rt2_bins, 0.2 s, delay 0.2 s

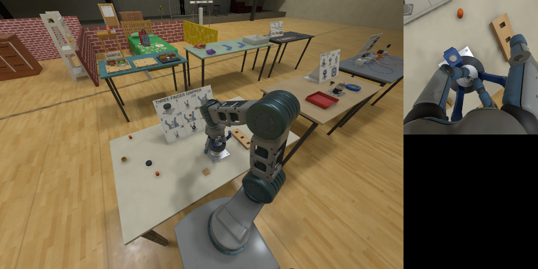R 458 -169 131, 13 -32 -94, -93 -36 0, 16, tips 0 -17 158, 108 0 150, 0 19 158, -109 0 150. Base. Head -24 47. Camera 13 131 721, 63 -28 -73, -40 -92 0

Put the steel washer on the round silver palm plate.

0 127 128 130 128 128 128 253 128 128 128 128 128 128 128 128 128 129 128 130 128 128 128 128 128
